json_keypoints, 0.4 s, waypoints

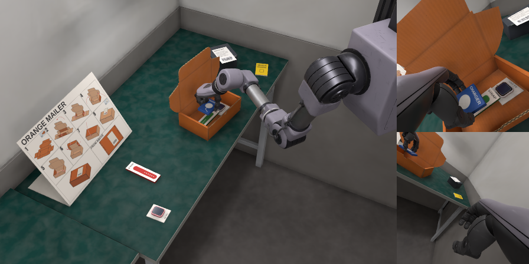R 380 -261 916, 20 5 -98, 94 26 21, 36, tips 15 21 124, 23 72 125, 5 72 125, -13 73 121, -34 73 109. L 579 293 881, 0 0 -100, -89 -45 0, 49, tips 15 -14 124, 23 -78 126, 5 -78 125, -12 -42 56, -28 -39 51. Base. Camera -646 928 2112, 64 -30 -71, -43 -90 0
{"right": {"points": [355.6, -267.2, 1033.6, 353.2, -268.2, 910.4, 406.1, -253.8, 922.0], "thumb": [15.4, 21.1, 124.3], "index": [22.7, 71.9, 125.4], "middle": [5.0, 72.2, 125.3], "ring": [-13.1, 72.5, 121.4], "little": [-33.5, 73.1, 109.1]}, "left": {"points": [579.6, 292.5, 1001.0, 548.4, 277.1, 881.1, 610.3, 308.5, 881.0], "thumb": [14.9, -13.6, 124.4], "index": [23.3, -78.0, 125.5], "middle": [5.0, -78.1, 125.2], "ring": [-11.7, -42.3, 56.3], "little": [-27.6, -39.4, 50.9]}, "base": [0.0, 0.0, 0.000]}

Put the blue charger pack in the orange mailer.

{"right": {"points": [355.0, -265.5, 1033.8, 352.7, -266.2, 910.6, 405.4, -251.8, 922.1], "thumb": [15.5, 20.4, 124.0], "index": [22.8, 71.1, 125.6], "middle": [5.0, 71.5, 125.4], "ring": [-13.2, 72.0, 121.4], "little": [-33.6, 72.7, 109.1]}, "left": {"points": [591.6, 295.6, 935.0, 567.0, 283.1, 815.0, 616.6, 308.2, 815.1], "thumb": [15.8, -30.0, 122.0], "index": [22.8, -69.9, 124.5], "middle": [5.0, -70.0, 123.7], "ring": [-11.5, -41.5, 56.8], "little": [-27.3, -39.4, 50.8]}, "base": [0.3, -0.5, 0.000]}
